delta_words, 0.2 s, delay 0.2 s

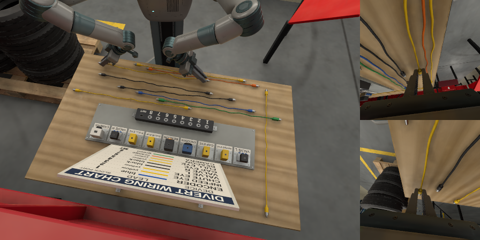R -401 880 728, -68 73 11, -16 0 -99, 13. L 151 880 629, 67 73 -13, 20 0 98, 13. Base. Camera 1773, 2 92 40, 100 -2 0

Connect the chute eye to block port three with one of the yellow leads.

R right 35 up 82 near 42 tipnear 4 cw 12 tipright 14 close 13 L left 11 up 84 near 20 tipaway 1 ccw 14 tipleft 15 close 13 B500500500
